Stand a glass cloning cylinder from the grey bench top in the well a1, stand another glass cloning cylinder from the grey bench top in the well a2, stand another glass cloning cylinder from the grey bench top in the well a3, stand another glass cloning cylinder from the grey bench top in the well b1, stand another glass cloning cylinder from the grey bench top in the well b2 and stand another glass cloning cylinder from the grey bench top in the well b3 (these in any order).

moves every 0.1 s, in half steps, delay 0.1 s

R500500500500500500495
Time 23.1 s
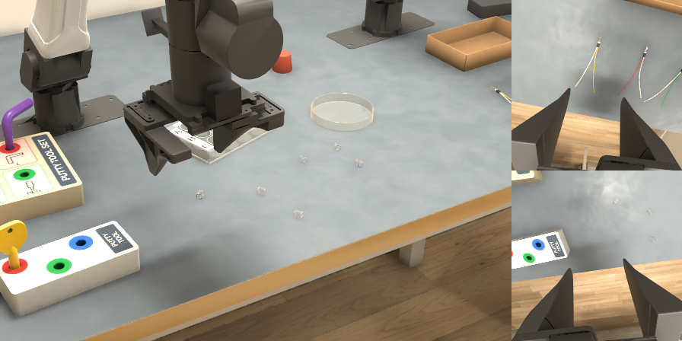C532 R483620440500600502582499557075 L604622524498600500582501558075

R514500508493506495500
R533498521482516489492
R555500544472524484500
R576498569465528479493
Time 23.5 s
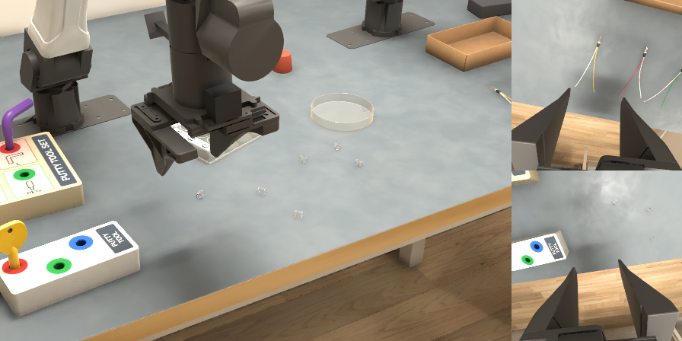C532 R485622443501600500584500554062 L604622524498600500582501558075

R592496584461530476500
R594502587463532475492
R589510587465534479500
R584516586467534479492
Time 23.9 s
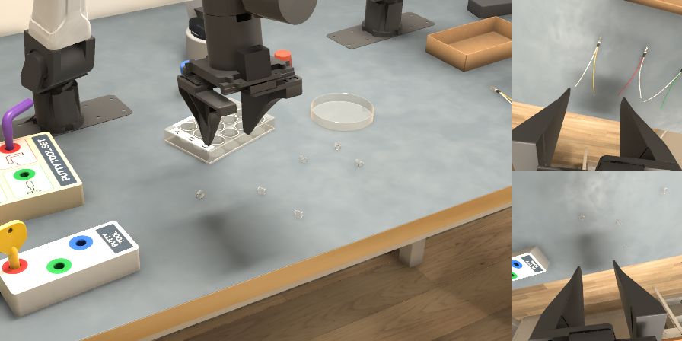C532 R497622459509598485588500548047 L604622524498600500582501558075

R581518585468534481500
R580516583468534481493
R578522584469530483500
R575534586474528487492
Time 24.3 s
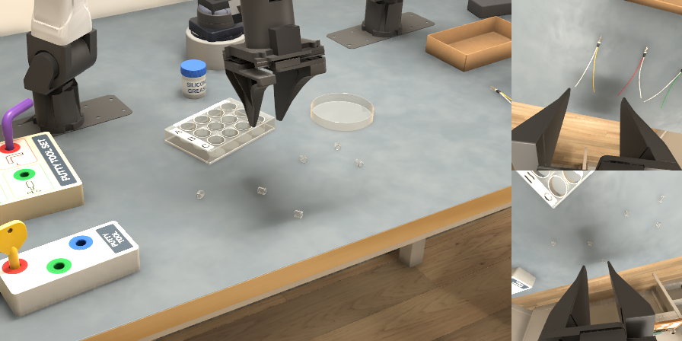C532 R508626474512596473591500541032 L604622524498600500582501558075

R567538581479520491500
R559538567487514494500
R545536543492510498500
R530526520495508499500
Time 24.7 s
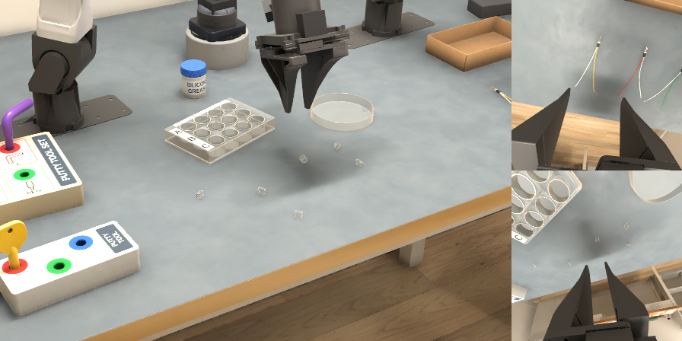C532 R516630487514593466593500538024 L604622524498600500582501558075

R518510503
R513498495494506494500
hold
hold
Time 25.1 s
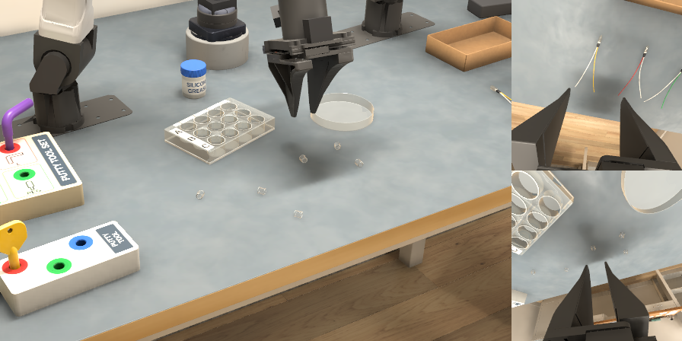C532 R517632488513593465593500536024 L604622524498600500582501558075

R510496497
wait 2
R511496491489502493500
R516494484476504486500
R521498476465504479500
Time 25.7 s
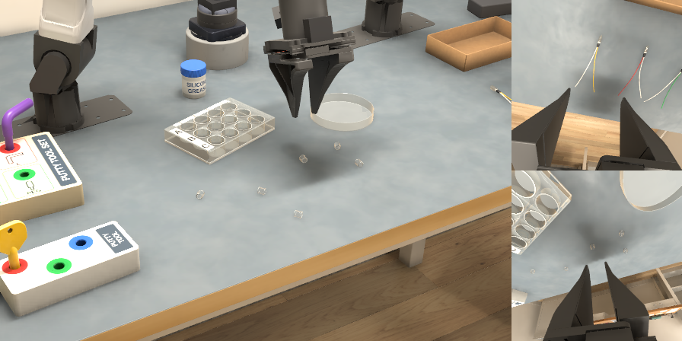C532 R518632487514592462594500535024 L604622524498600500582501558075

R521502476456504475500
R522504474453504470500
R525504472449504467500
R525510474452504468500
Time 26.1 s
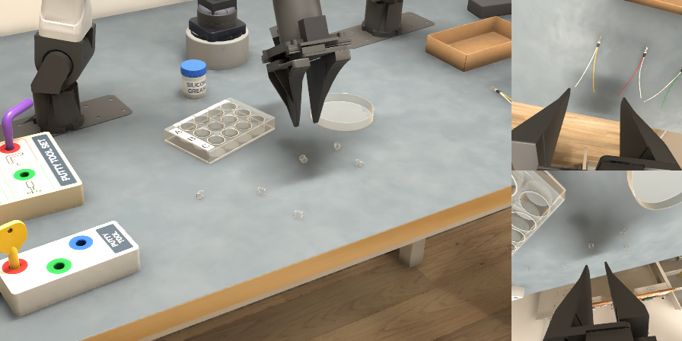C532 R519635485521582447593500536024 L604622524498600500582501558075

R519518477456502472500
R512528481466502480500
R503536485476500491500
R500532488485500497500
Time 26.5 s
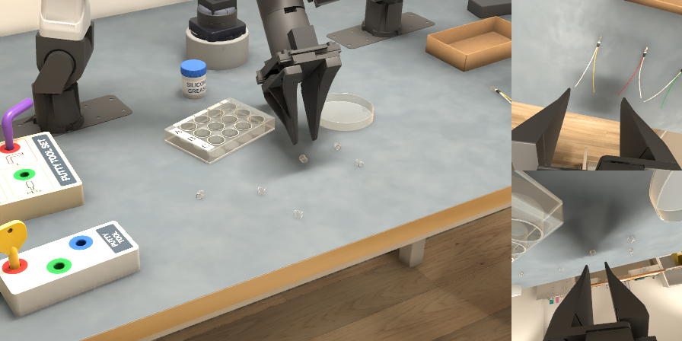C532 R518641484526572435593500537024 L604622524498600500582501558075

hold
R504514495
R506504499495498499500
R506498499
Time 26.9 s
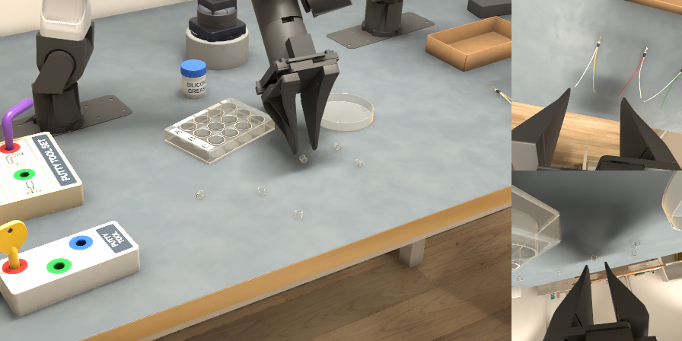C532 R519642483526570433593500536024 L604622524498600500582501558075

hold
R504500500
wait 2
R504508502498498501500
R501522506503498505495
R500530507504498507500
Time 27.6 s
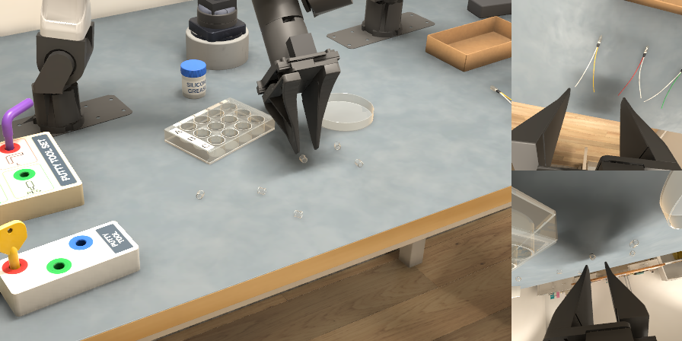C532 R519642483527569433593499537019 L604622524498600500582501558075

R497536506505498509500
R497534506505498509500
R499526505
hold
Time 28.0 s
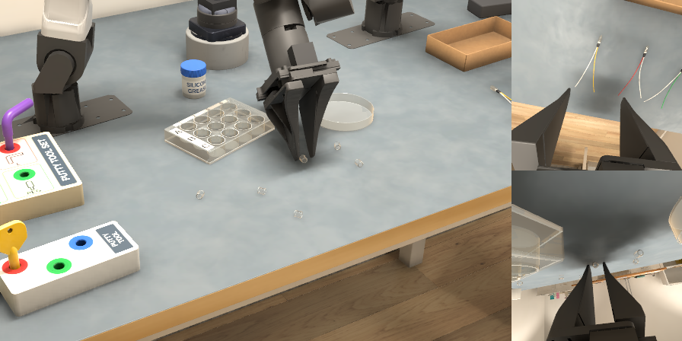C532 R518645483524571434593502537019 L604622524498600500582501558075

R501518506504498502489
hold
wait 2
R503516505
R506516506504498500497
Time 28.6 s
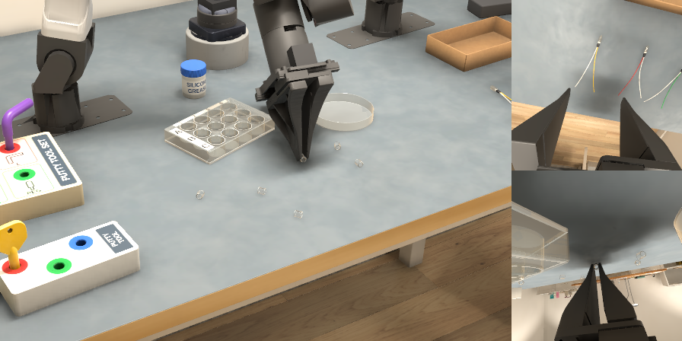C532 R518645483524571433593504537007 L604622524498600500582501558075

hold
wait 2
R499510510509502504500
R487500514519508510500
R480494518532514516500
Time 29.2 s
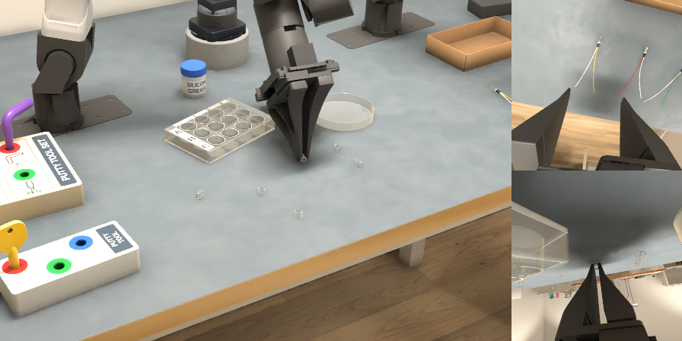C532 R518645483523571434593504536007 L604622524498600500582501558075

R475494521544520521500
R476494518550524522500
R472498520554526522500
R470502524556526521500
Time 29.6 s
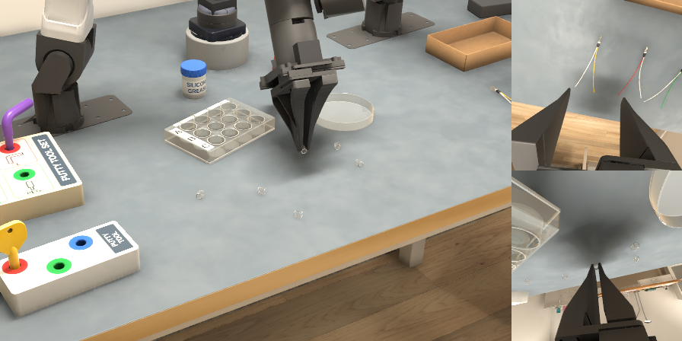C532 R517642484514583446596503528007 L604622524498600500582501558075

R474500527558528520500
R478498526557528516500
R483498526558528513500
R484498525559528510500
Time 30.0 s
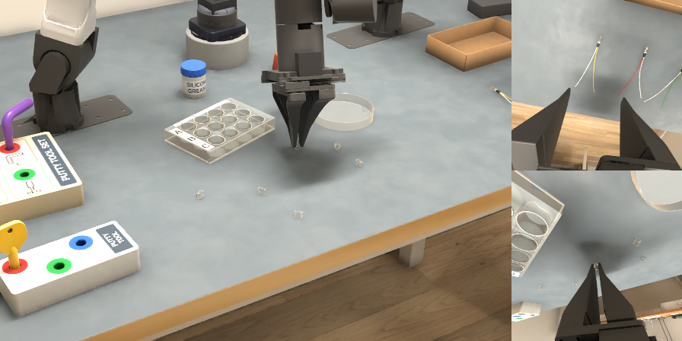C532 R515642485503594466598503517007 L604622524498600500582501558075

R485498527558528508500
R489496525559526506500
R492496526558526504500
R490498527558526501500
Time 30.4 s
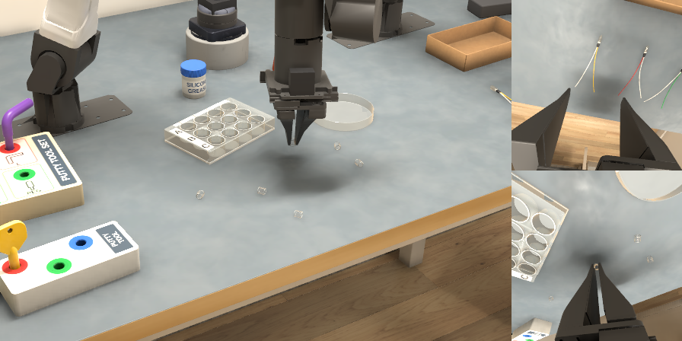C532 R513641486498599490600503505007 L604622524498600500582501558075

R485504527560526500500
R486506529558524497500
R490506527558524492500
R491508524556522489500
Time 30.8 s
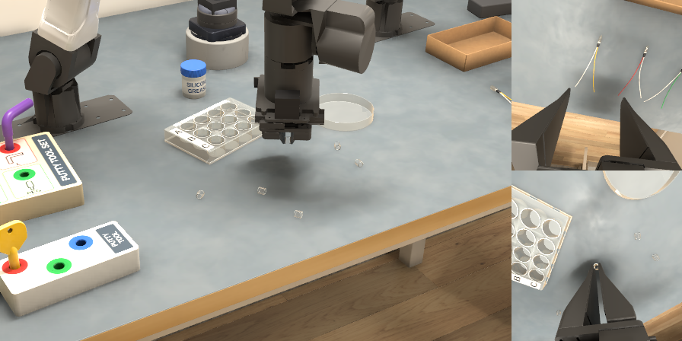C532 R512641487500599513600501493007 L604622524498600500582501558075

R491510521555522487500
R493514516549520488500
R493518511541516491500
R494518510529510495500
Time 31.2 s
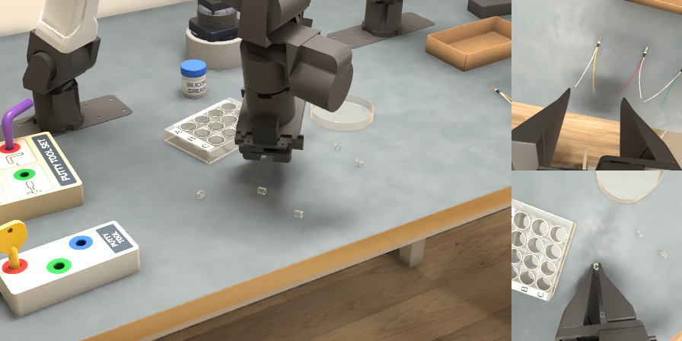C532 R510642488507594534598499482007 L604622524498600500582501558075

R496514509520506495500
R502508508511502496500
R506500503506500494500
R507498500503500494500
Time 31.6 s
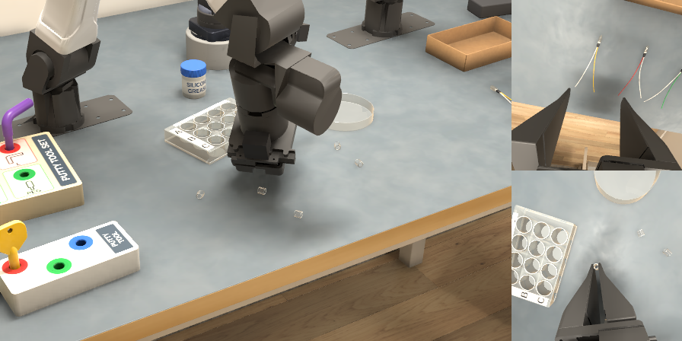C532 R510643489509591539598499479007 L604622524498600500582501558075

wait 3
R501502502503500498500
R497510506506500503500
R491518512509500508500
R489524513511500512500
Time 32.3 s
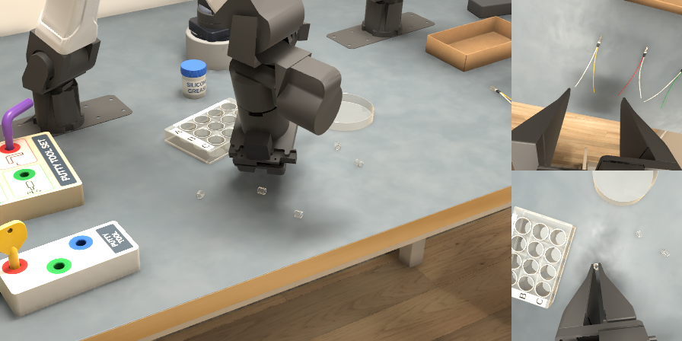C532 R510643489510591540598498479007 L604622524498600500582501558075

R487528514512502514500
R490524510
R493516508508502507513
R495510507
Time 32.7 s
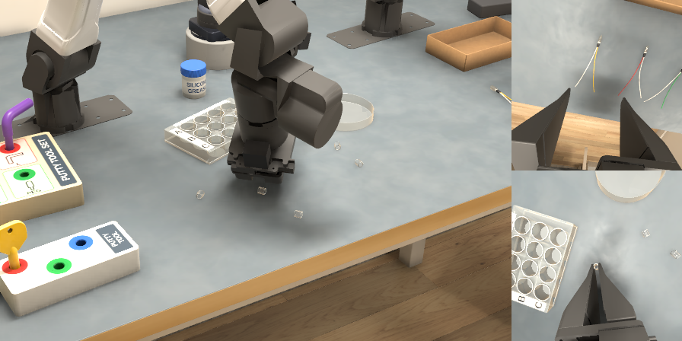C532 R509646490506590543598503479007 L604622524498600500582501558075

hold
hold
R496508505505502504504
R495504499490502506500
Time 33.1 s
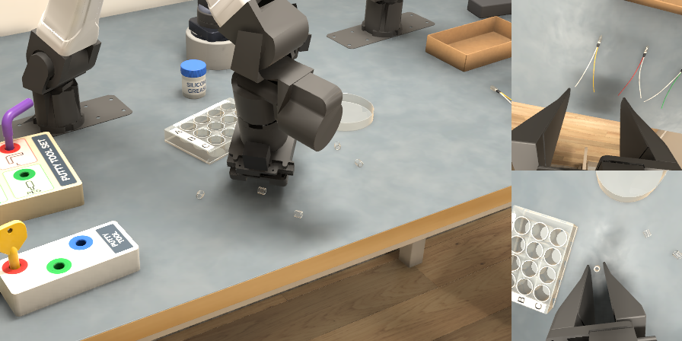C532 R509646490506590543598503479024 L604622524498600500582501558075

R495498491474502508500
R495492487458504510500
R494488481445502513500
R495484480440504511500
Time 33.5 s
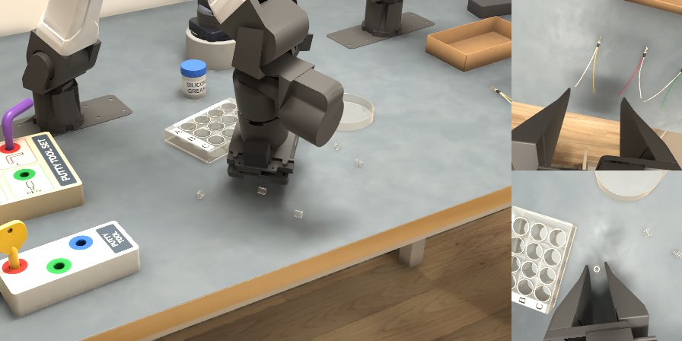C532 R509646490504593536598504479024 L604622524498600500582501558075

R499486478440504511500
R496490477441506510500
R496492477440506509500
R496492477441506506500
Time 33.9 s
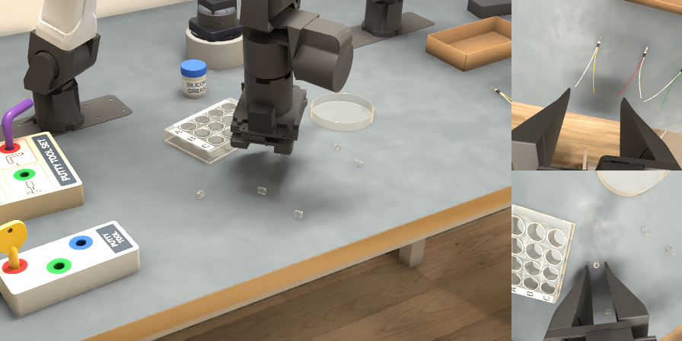C532 R509643489500599511598503479024 L604622524498600500582501558075

R497490479440506504500
R499490478440506504500
R499492482443506505500
R493502488454504508500
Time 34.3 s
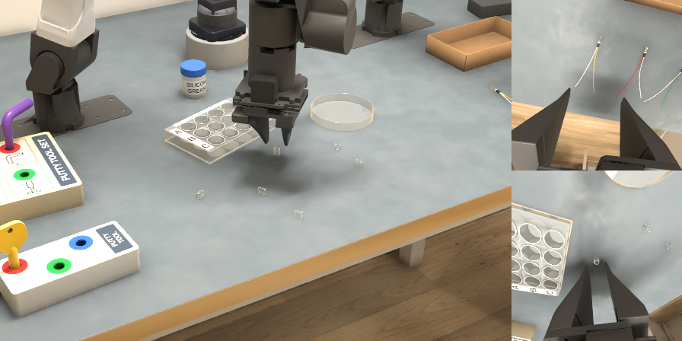C532 R509642488496599486598501479024 L604622524498600500582501558075

R488512495466502513500
R486512496476502511500
hold
R490506494490502506500
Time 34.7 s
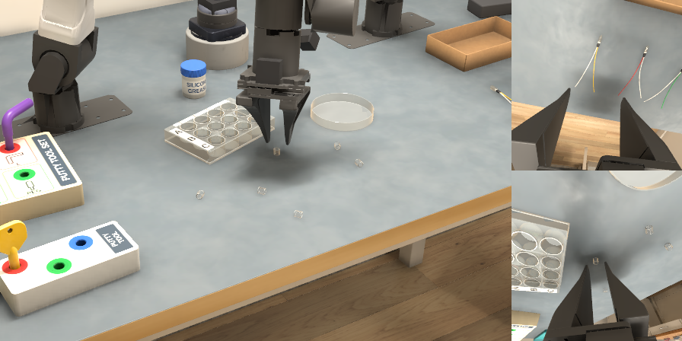C532 R509642488494596471598500480024 L604622524498600500582501558075

R494502494493502504500
hold
hold
R496502500
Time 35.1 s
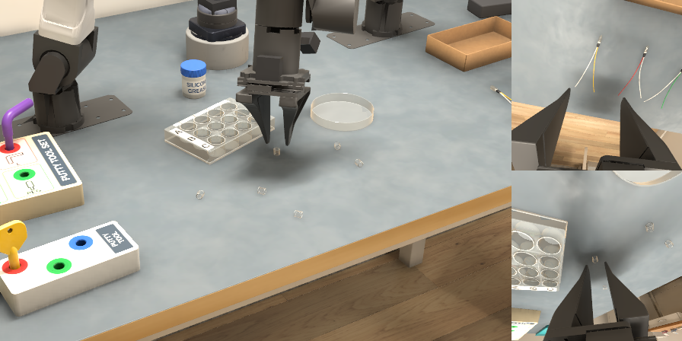C532 R509642487493595469598500479024 L604622524498600500582501558075

hold
R496504500498502504495
R499512498498500504500
R501522495499500505500
R501526495
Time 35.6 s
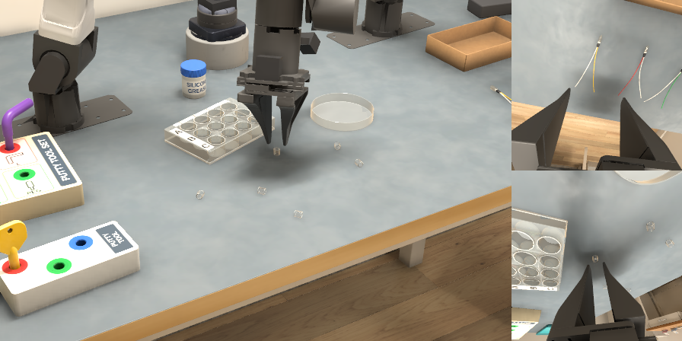C532 R509642487493595468598500479019 L604622524498600500582501558075

R500526496500500507500
R502516496498500504500
R504506495
R504502495497500499500
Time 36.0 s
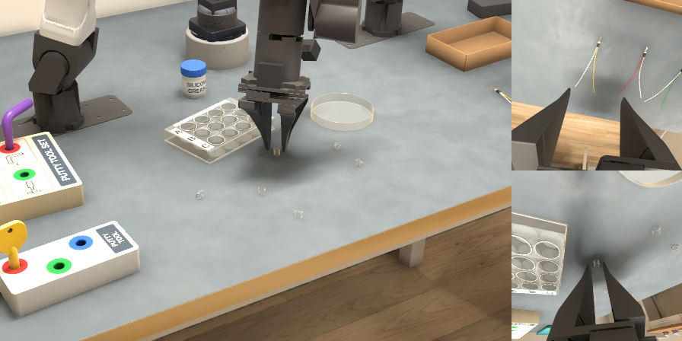C532 R509645487491595469598503479019 L604622524498600500582501558075

hold
hold
R504502495497500499489
hold
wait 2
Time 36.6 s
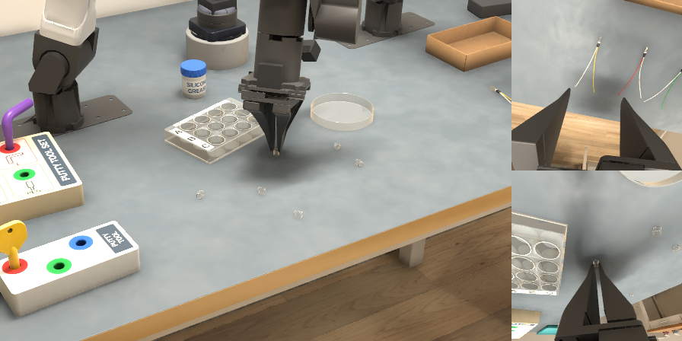C532 R509645487491595469598503479007 L604622524498600500582501558075

R501500497
R485482502498500501500
R462464510498502504500
R431450521498504501500
R400444530498504497500
R372454539498504497500
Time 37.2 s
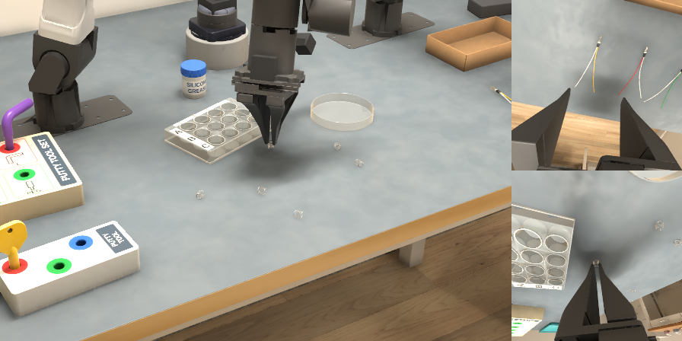C532 R504640489492595468598501478007 L604622524498600500582501558075

R361474543498504497500
R371492540499504498500
R390506533498504497500
R422514521498504497500
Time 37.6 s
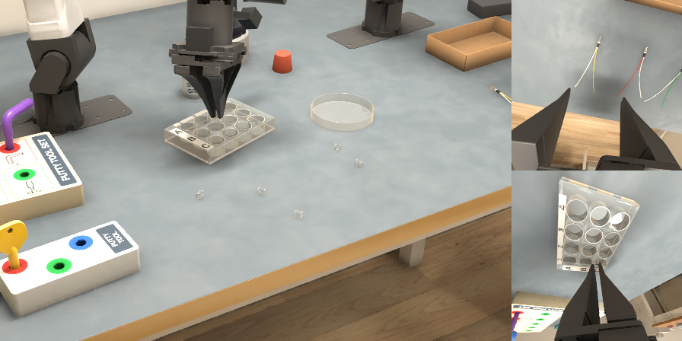C532 R485637495495595468597497477007 L604622524498600500582501558075

R452518513497502495500
R476516507
hold
R503504501
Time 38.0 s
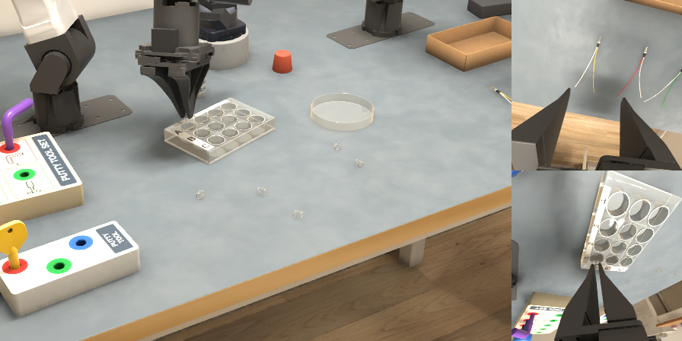C532 R478639497495595468597497477007 L604622524498600500582501558075

R508500498
R508500498
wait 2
R509508499499502498500
R509514499501504502500
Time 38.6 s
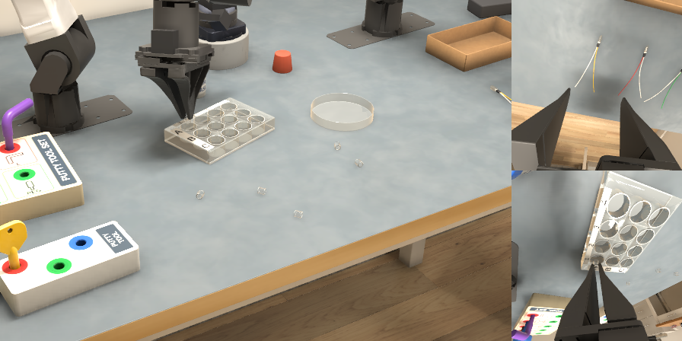C532 R479639497496595468597496477007 L604622524498600500582501558075

R509520499502504503500
R507522500501504506500
R505520501503504505500
R504516502502504503500
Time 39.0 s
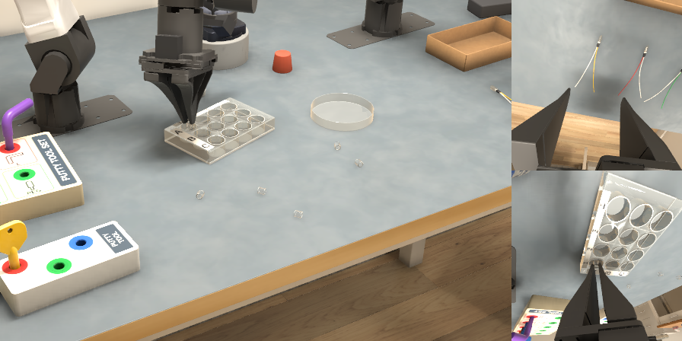C532 R480641497493595468597499476007 L604622524498600500582501558075

R503514501502504503500
R503512501
R503512501502502503500
hold
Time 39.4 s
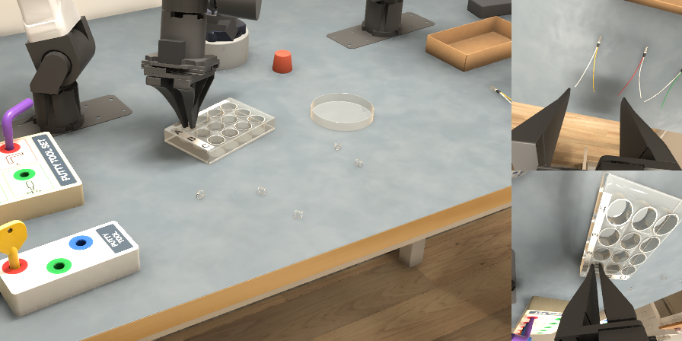C532 R480642496491595469597501475007 L604622524498600500582501558075

hold
R504504502502502499500
hold
hold
R504502502502502499505
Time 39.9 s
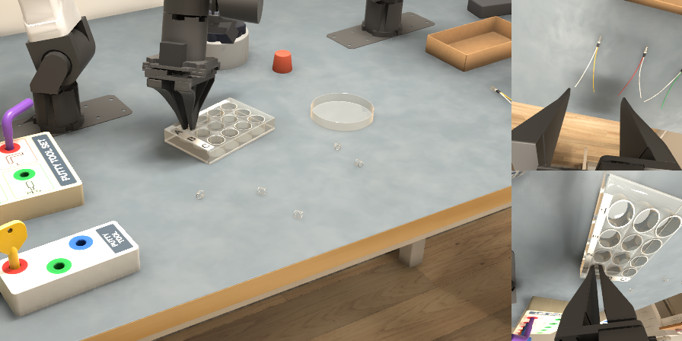C532 R479643497490594469597502475007 L604622524498600500582501558075

hold
R504502502501502497495
R504502502501502497495
R503502501501502497506
